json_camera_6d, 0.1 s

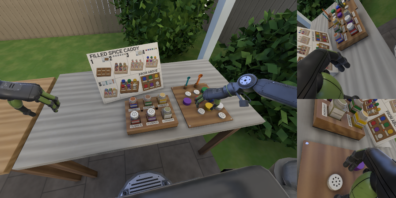R 317 43 640, 0 65 76, -94 -25 21, 59, tips 15 10 124, 24 84 125, 6 84 125, -10 40 66, -21 39 59. L -400 45 432, 0 65 76, -94 27 -23, 61, tips 15 -9 125, 24 -85 126, 6 -85 125, -10 -40 66, -21 -39 60. Base. Head -11 50. Camera 572, 0 -64 -77
{"right": {"position": [0.317, 0.043, 0.640], "rotation": [-0.329, 0.721, -0.611, -0.944, -0.254, 0.209], "gripper": 0.059, "thumb": [0.015, 0.010, 0.124], "index": [0.024, 0.084, 0.125], "middle": [0.006, 0.084, 0.125], "ring": [-0.010, 0.040, 0.066], "little": [-0.021, 0.039, 0.059]}, "left": {"position": [-0.400, 0.045, 0.432], "rotation": [0.353, 0.713, -0.606, -0.936, 0.269, -0.228], "gripper": 0.061, "thumb": [0.015, -0.009, 0.125], "index": [0.024, -0.085, 0.126], "middle": [0.006, -0.085, 0.125], "ring": [-0.010, -0.040, 0.066], "little": [-0.021, -0.039, 0.060]}, "base": [0.000, 0.000, 0.000], "head": [-0.190, 0.873]}

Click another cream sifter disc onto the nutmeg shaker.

{"right": {"position": [0.317, 0.045, 0.643], "rotation": [-0.329, 0.720, -0.611, -0.944, -0.254, 0.209], "gripper": 0.058, "thumb": [0.015, 0.012, 0.124], "index": [0.024, 0.082, 0.125], "middle": [0.006, 0.081, 0.125], "ring": [-0.010, 0.040, 0.066], "little": [-0.021, 0.039, 0.059]}, "left": {"position": [-0.400, 0.045, 0.432], "rotation": [0.353, 0.713, -0.606, -0.936, 0.269, -0.228], "gripper": 0.061, "thumb": [0.015, -0.008, 0.125], "index": [0.024, -0.085, 0.126], "middle": [0.006, -0.086, 0.125], "ring": [-0.010, -0.041, 0.065], "little": [-0.021, -0.039, 0.060]}, "base": [0.000, 0.000, 0.000], "head": [-0.187, 0.873]}
